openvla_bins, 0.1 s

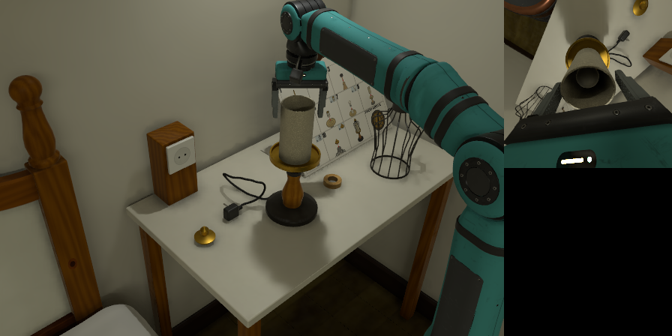R 108 -133 1254, -1 81 59, -100 1 -3, 95. Camera 938, 1 -81 -59

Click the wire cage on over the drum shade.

128 123 124 128 128 128 221
